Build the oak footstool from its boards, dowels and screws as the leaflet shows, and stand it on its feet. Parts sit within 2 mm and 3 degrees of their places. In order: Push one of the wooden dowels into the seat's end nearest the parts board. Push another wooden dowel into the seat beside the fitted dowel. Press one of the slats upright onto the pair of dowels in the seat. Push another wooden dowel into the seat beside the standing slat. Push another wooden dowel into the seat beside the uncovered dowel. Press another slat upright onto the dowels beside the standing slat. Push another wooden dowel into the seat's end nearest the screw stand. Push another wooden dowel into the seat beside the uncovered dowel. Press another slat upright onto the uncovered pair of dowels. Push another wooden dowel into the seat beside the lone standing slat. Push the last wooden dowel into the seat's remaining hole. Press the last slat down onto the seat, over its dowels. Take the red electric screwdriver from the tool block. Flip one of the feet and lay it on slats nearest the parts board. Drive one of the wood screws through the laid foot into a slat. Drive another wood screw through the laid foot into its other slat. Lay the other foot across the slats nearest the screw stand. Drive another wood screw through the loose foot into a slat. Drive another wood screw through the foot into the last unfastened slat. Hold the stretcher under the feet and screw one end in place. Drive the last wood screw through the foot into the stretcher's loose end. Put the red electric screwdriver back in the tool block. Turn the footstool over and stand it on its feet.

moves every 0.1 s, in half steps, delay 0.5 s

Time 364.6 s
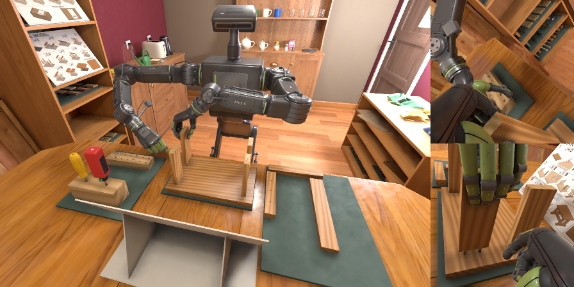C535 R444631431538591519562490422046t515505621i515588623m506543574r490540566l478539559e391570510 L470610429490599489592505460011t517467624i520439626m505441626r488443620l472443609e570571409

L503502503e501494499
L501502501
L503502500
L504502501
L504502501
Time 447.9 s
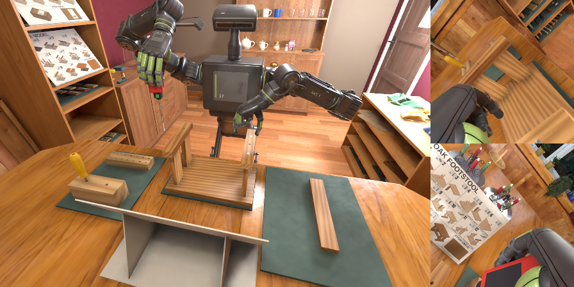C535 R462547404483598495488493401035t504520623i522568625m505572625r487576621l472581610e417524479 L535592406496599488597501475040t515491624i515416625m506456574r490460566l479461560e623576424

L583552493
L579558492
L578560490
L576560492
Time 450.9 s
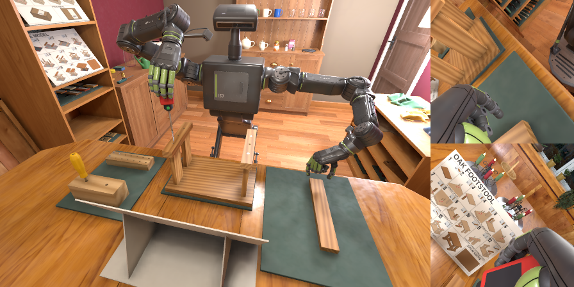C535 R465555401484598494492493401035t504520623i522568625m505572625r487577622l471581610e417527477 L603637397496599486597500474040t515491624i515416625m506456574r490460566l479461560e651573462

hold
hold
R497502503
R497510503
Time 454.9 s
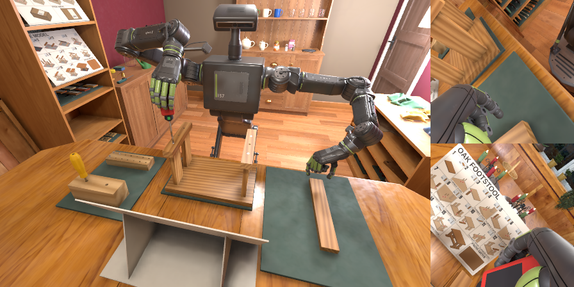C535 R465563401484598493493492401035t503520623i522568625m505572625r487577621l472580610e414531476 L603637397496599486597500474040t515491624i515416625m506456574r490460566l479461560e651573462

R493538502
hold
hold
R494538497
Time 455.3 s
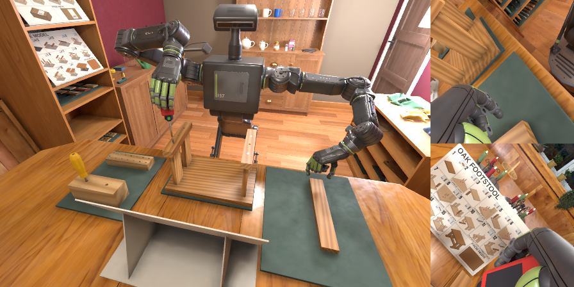C535 R465564401484598492493490401035t503520623i522567625m505572625r487577621l472580610e414531477 L603637398496599486597500474040t515491624i515416625m506456574r490460566l479461560e651573462

hold
R493538499
hold
R493538499
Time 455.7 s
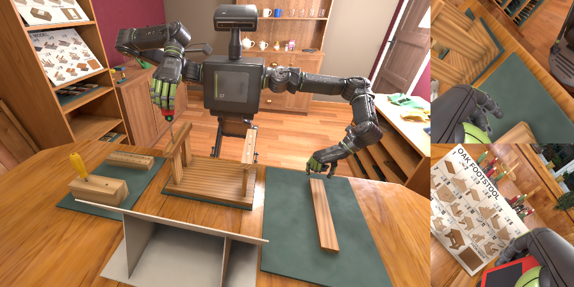C535 R465564402483598491494490401035t505520623i521568625m505572625r487577621l472580610e413531477 L603636398496599486597500474040t515491624i515416625m506456574r490460566l479461560e651573462

hold
hold
R493538499
hold
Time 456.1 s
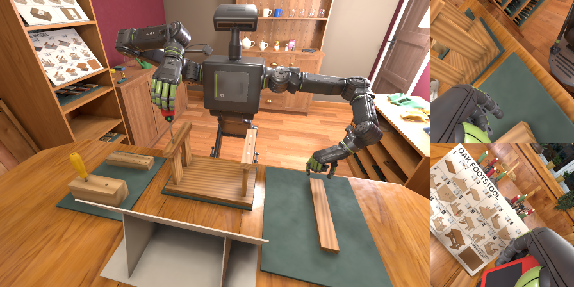C535 R465564402483598491494490401035t505520623i521568625m505572625r487577621l472580610e413531477 L603636398496599486597500474040t515491624i515416625m506456574r490460566l479461560e651573462

hold
R493538499
hold
R493538499
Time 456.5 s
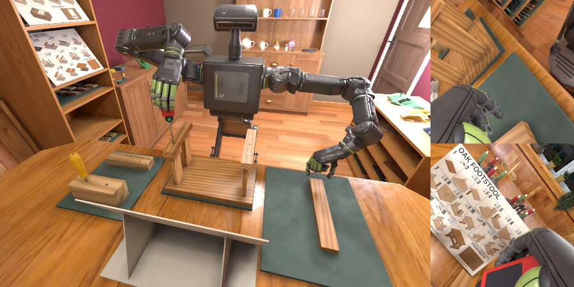C535 R465565402483598491494490401035t505520623i521568625m505572625r487577621l472580610e413531477 L603636398496599486597500474040t515491624i515416625m506456574r490460566l479461560e651573462

hold
hold
hold
R493536499
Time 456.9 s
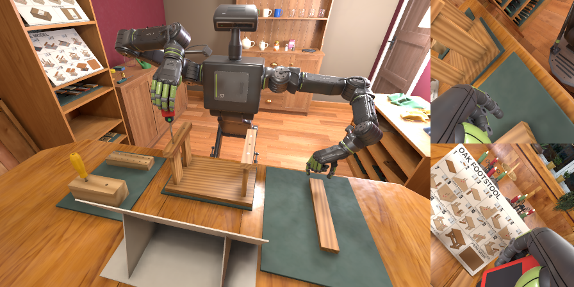C535 R465565402483598491494490401035t505520623i522568625m505572625r487577621l472580610e413531477 L603636398496599486597500474040t515491624i515416625m506456574r490460566l479461560e651573462

hold
hold
hold
hold
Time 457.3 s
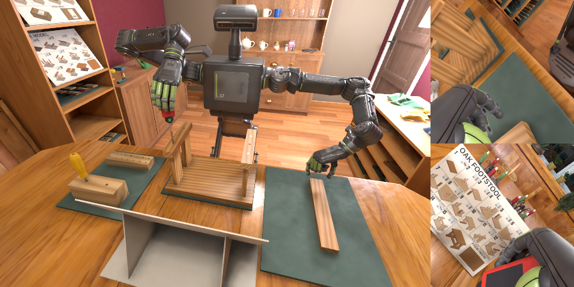C535 R465565401483598491495490401035t502520623i522567624m505572625r488577621l472580610e413531477 L603636398496599486597500474040t515491624i515416625m506456574r490460566l479461560e651573462

hold
R493538499
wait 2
R491516497 L498524493503500500500
R493494496 L501548490
R496474493 L498552493
R500458497t508532491i499485496 L500540500
R501464501 L500522503
R500484506t502531491i499482495r500498500
hold
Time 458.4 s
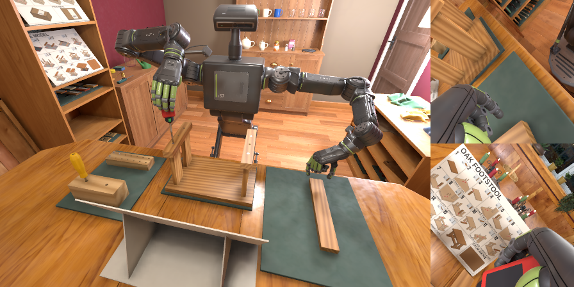C535 R465565401483598492495491401035t505520623i522568625m505573625r487577621l472580610e414531477 L603640397496599487597500474040t515491624i515416625m506456574r490460566l479461560e651576460

Rt501531491
hold
Rt501531491i499483495r501497499l501500500
Lt500495500i500505500
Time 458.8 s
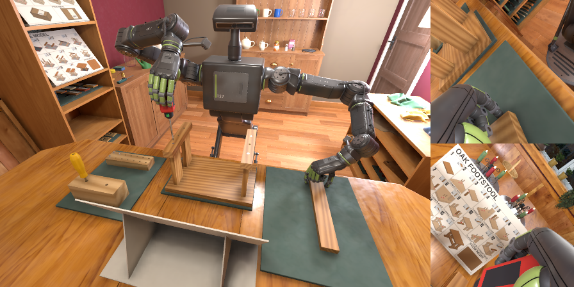C535 R465560400484598494493493401036t511520624i522570625m504572626r487575621l472580610e415529476 L603647396496599487597500474039t515490624i515415625m506456574r490460566l479461560e650577459

Rt500531490i499484495
hold
Li501505500
Lt501496500i501505500
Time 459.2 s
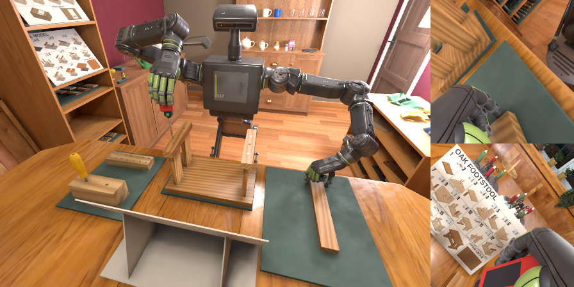C535 R465559400484598494493493401036t508520624i522569625m504572626r487575622l472580610e415529476 L603647396496599487597500474039t515491624i515415625m506456574r490460566l479461560e650577459

Lt501500500i501505500
Rt501531491r500497500 Li500505500
Li500505500
Li500505500
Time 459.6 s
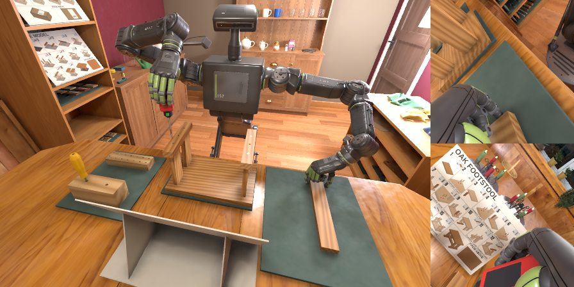C535 R465559400484598494493493401036t505520623i521569625m504572626r488576621l473580609e415529476 L603647396496599487597500474037t514489624i514418625m506456574r490460566l479461560e650577459

Lt501498500i501502500
Lt501493500i501506500m500500499r500500499l500500499
Lt501489500i501510499m500500497r500500497l501500497
hold
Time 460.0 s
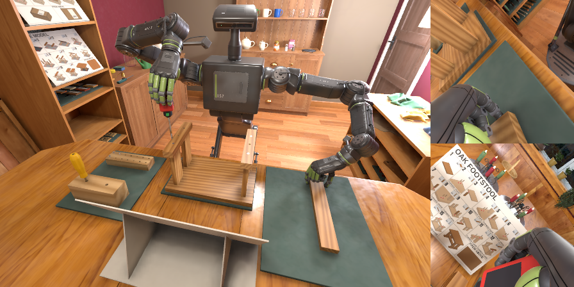C535 R465560400484598494493493401036t504520623i521569625m504572626r488576622l473580609e415529476 L603647396496599487597501474035t514489624i515421625m506456574r490460566l479461560e650577459

Lt501489499i501511499m500500497r500500497l501499497
Lm500500497r500500497l501499497
Lt501489499m500500497r500500497
Li501511498m500500497r500500497l500500498
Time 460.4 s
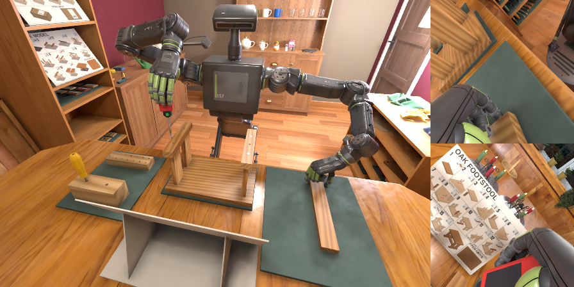C535 R465560400484598494493493401035t504520623i521568625m504572626r488576622l473580609e415529476 L603647396496599487597501474032t515487624i515422625m506456574r490460565l478461559e650577459

R488494507500506500500t501531491 L499492513501500499500
R464490518501516501500e492492520 L497474530506500497500m500500497r500499497l500500498
R442486530501526501500e485492530 L493452546511500497500
R425484539503532503500e480496536 L491438557511500497500m500500497l500499498
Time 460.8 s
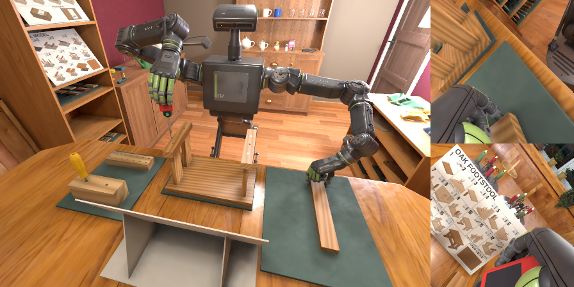C535 R465560400484598494493493401035t504520623i521568625m504572626r488576622l473580609e415529476 L603647396496599487597500474029t514485624i515424626m506456570r490460561l479460555e650577459

R416494542504532501500e474504539 L488438568514500497500
R414508545503530500500e467516544 L488440577518500495500m500499498r499499499l500499499
R415526547501524501500e461528548 L489440582518500495500
R418540547501518501500i500487496m501490497l499499500e456538552 L489442588521500495500e507468548
